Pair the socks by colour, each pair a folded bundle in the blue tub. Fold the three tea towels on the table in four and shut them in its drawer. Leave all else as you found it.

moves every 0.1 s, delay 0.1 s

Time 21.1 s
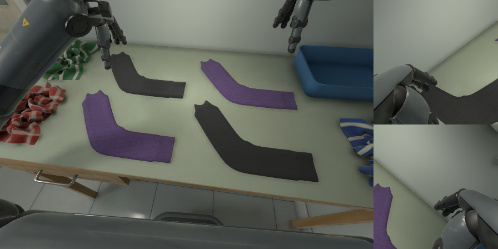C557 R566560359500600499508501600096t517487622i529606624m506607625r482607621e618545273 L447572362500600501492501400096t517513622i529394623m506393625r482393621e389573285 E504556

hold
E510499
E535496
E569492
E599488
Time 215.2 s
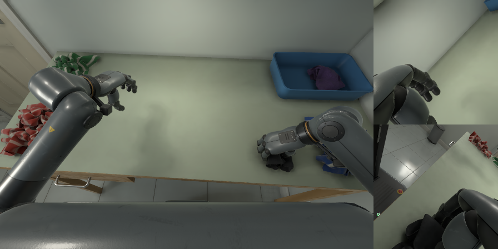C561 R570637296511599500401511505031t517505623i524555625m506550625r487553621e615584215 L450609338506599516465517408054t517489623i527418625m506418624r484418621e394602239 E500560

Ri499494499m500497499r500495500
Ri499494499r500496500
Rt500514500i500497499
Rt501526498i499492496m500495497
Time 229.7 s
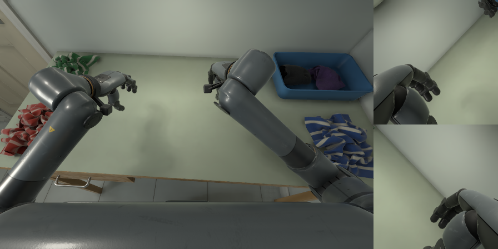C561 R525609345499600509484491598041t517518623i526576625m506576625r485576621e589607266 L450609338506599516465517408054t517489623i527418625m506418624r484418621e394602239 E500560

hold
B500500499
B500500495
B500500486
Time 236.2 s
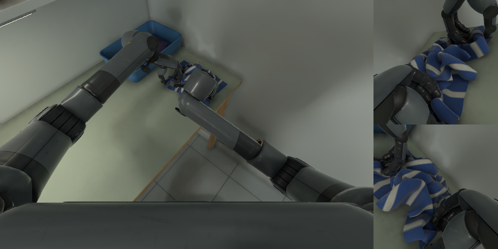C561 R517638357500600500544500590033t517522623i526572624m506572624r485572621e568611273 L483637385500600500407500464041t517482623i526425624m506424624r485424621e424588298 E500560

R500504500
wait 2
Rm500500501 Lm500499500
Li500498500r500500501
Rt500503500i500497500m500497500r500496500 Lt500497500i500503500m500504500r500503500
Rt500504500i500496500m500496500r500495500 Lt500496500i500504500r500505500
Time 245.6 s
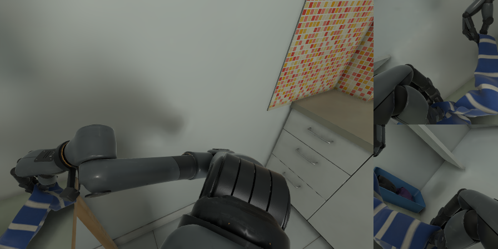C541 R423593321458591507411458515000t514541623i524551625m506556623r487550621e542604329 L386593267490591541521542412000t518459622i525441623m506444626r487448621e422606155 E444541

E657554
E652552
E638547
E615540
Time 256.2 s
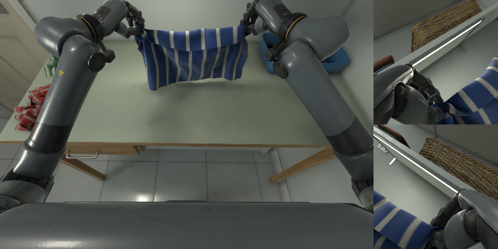C561 R545574377473574561470433568000t513542622i524550625m506557623r487550621e605595262 L463574378533574558463567435000t517459622i525441624m506444627r487449621e406604267 E500560

R500499513 L500499513 B486500500
R501500515 L500499515 B485500500
R500500514 L500500514 B485500500
R500499514 L500500514 B485500500
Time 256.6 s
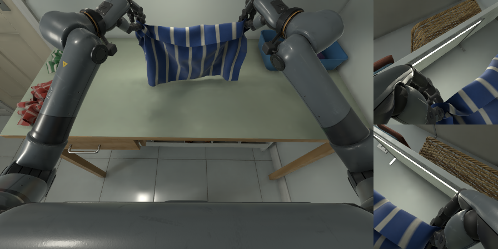C561 R545574383473574561470433568000t513542622i524550625m506557623r487550621e604594267 L463574384533574558463567436000t517459622i525441624m506444627r487449621e407602272 E500560

R500499515 L500500515 B485500500
R500499514 L500499514 B486500500
R500500512 L500499513 B487500501
R500500511 L500500511 B488500501
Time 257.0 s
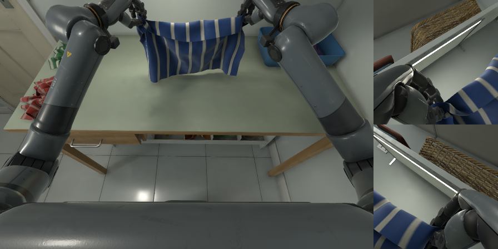C561 R545574389473574561470433568000t513542622i524550625m506557623r487550621e602592272 L463574390533574558463567436000t517459622i525441624m506444627r487449621e408600276 E500560

R500499510 L500500509 B490500500
R500500507 L500500507 B492500500
R500500505 L500500505 B495500500
L500500503
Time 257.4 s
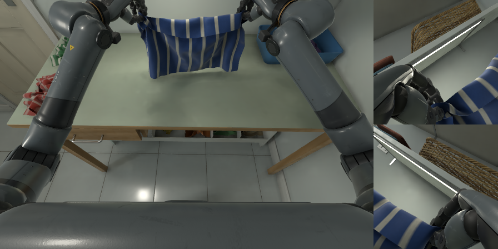C561 R545574393473574561470433568000t513542622i524550625m506557623r487550621e601591275 L463574394533574558463567436000t517459622i525441624m506444627r487449621e409599279 E500560

hold
hold
hold
hold
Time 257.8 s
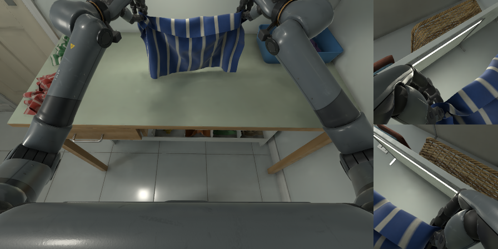C561 R545574393473574561470433568000t513542622i524550625m506557623r487550621e601591275 L463574394533574558463567436000t517459622i525441624m506444627r487449621e409599279 E500560

hold
hold
hold
hold
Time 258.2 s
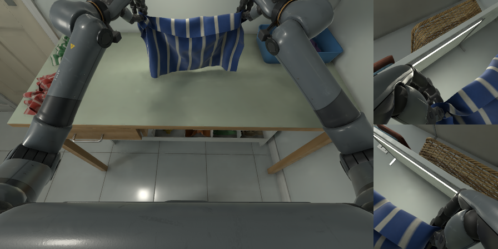C561 R545574393473574561470433568000t513542622i524550625m506557623r487550621e601591275 L463574394533574558463567436000t517459622i525441624m506444627r487449621e409599279 E500560

hold
hold
hold
R500503499 L500502499
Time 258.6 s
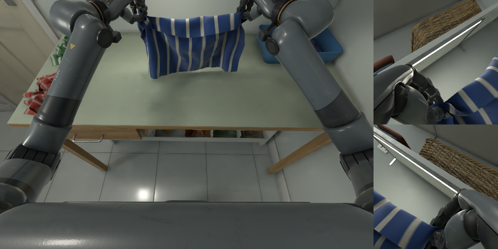C561 R545574393473574561470433568000t513542622i524550625m506557623r487550621e601591275 L463574394533574558463567436000t517459622i525441624m506444627r487449621e409599279 E500560

R500506498 L500506498
R500512495499500500500 L501512495499500501500
R501517493498500499500 L501517492498500501500
R501520491498500499500 L500519490498500501500
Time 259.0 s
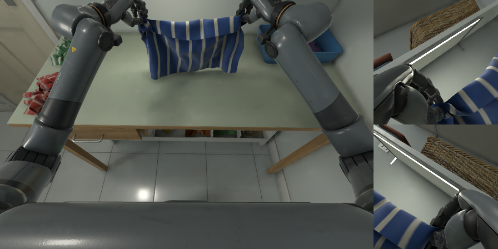C561 R545579391473575560469434569000t513542622i524550625m506557623r487550621e601593272 L463579392532575557463566434000t517459622i525441624m506444627r487449621e409601276 E500560

R500519490498500499500 L500519490498501501500
R500519488496499498500 L500520488497501502500
R500519486495498497500 L501519486495501503500
R501520484495497497500 L501519484494502503500
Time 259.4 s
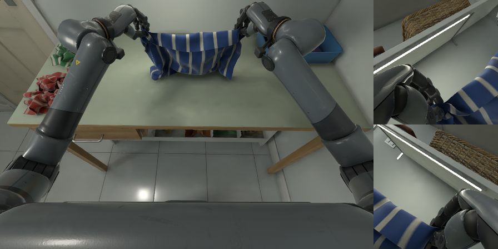C561 R545587386475579556467439572000t513542622i524550625m506557623r487550621e603595267 L463587387531579553460561432000t517459622i525441624m506444627r487449621e407603271 E500560

R501520482494497497500 L500520482494502503500
R500519481494497497500 L500520480495502503500
R499519479494498497500 L500519479495502503500
R499519478494498498500 L500519478494502503500
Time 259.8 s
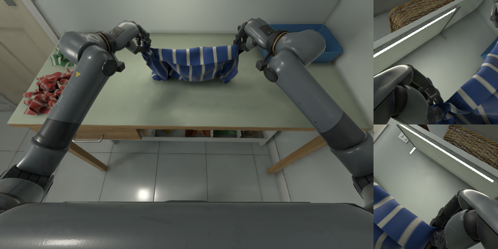C561 R545596377476584548461446575000t513542622i524550625m506557623r487550621e607594261 L463596378528584546455554429000t517459622i525441624m506444627r487449621e404604265 E500560

R500520478494497497500 L500519477494502503500
R500519478494497497500 L500519477495502504500
R499518477494497497500 L500518478495502504500
R500518478494497497500 L500517478494502503500
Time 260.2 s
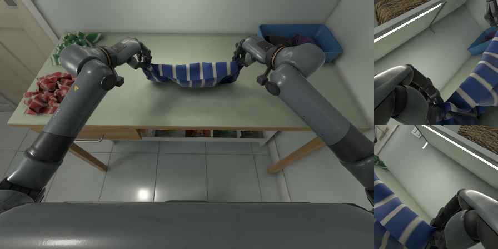C561 R545604369478589541457454578000t513542622i524550625m506557623r487550621e611592255 L463604369525588539451547426000t517459622i525441624m506444627r487449621e401604258 E500560

R500518479494496496500 L500517478493502504500
R499517478493496495500 L500516478493503505500
R500517478493495495500 L501516478493504505500
R500517477493495495500 L501515477493504505500
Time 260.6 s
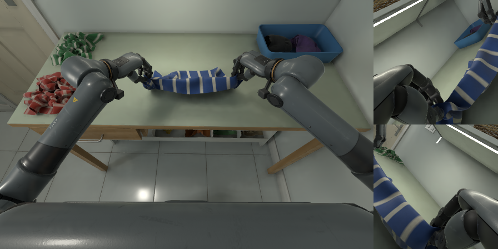C561 R545613357482594529449466579000t513542622i524550625m506557623r487550621e614588250 L463612358520594528445535424000t517459622i525441623m506444627r487449621e398603253 E500560

R499517477493495495500 L501515477493504505500
R499517477493495495500 L500515477493504506500
R500516477493494495500 L500515477493504506500
R500515477492494495500 L500514477493504505500e496498492
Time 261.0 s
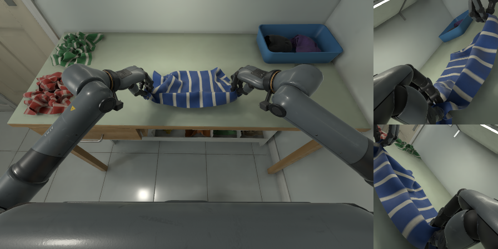C561 R545619348487597520442476577000t513542622i524550625m506557623r487550621e618584247 L463618349514597519439524425000t517459622i525441623m506444626r487449621e394601249 E500560

R499515477492495495500 L501513477493504505500
R499514478493495495500 L501512478493504505500
R500512479494495495500 L500512479494504505500
R500511480495496496500 L500511479495504504500
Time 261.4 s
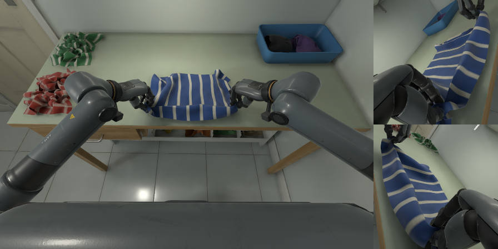C561 R545626337494600507433490574000t513542622i524550625m506557623r487550621e620580246 L463625338506599508432510427000t517459622i525441623m506444626r487449621e392600246 E500560

R500511480497497497500 L500511479496503503500
R499511480497497497500 L500510480497503502500
R500510481497497497500 L501510481498503502500
R500509481498496498500 L501509482498503502500
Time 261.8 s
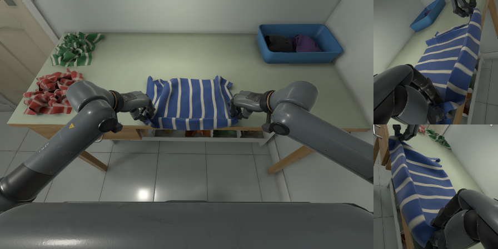C561 R545631328498600503430497571000t513542622i524550625m506557623r487550621e621578243 L463629329503600503429504430000t517459622i525441623m506444626r487449621e391598241 E500560

R499508482498496498500 L500508482497504502500
R500506487 L500506486498503502500
R500504492498499499500 L500504492
hold
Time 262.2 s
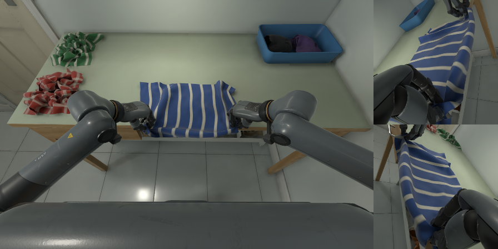C561 R545633322500600501427499568000t513542622i524550625m506557623r487550621e622577240 L463632323500600501426501433000t517459622i525441623m506444626r487449621e389597238 E500560

L500500499499500500500
L500500500
hold
hold
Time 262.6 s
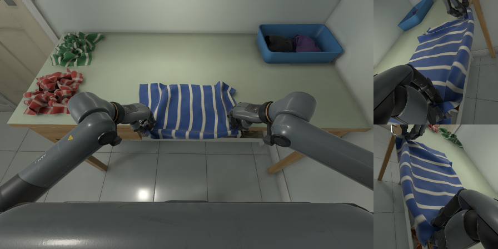C561 R545634322500600500427500568000t513542622i524550625m506557623r487550621e622577240 L463632323500600500426500433000t517459622i525441623m506444626r487449621e389597238 E500560

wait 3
Rt507522490i499486494m500497499r500502501 Lt503480491i499511496m500511494r500499500
Rt505505497i500503500m500506501r499512502 Lt501496497i500500499m500499497r499489501
Rt504482502i502520501m500517502r498524502 Lt500517502i501486501m500484499r498478501
Rt504472502i502525501m500515502r498525500 Lt500526502i502481501m500478500r498475500
Rt503471502i502522500m500514501 Lt499528501i502481501m500481499
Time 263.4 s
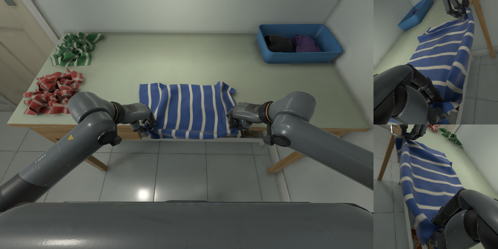C561 R545634322500600500427500568012t516536623i525561626m506568624r486567623e622577240 L463632323500600500426500433014t518466623i525434624m506436625r486434622e389597238 E500560

Rt501485500i501513499m500508500r499508498 Lt499515500i501491500m500490499
Lt500505500i500498500
Ri500502499
Lt500499500
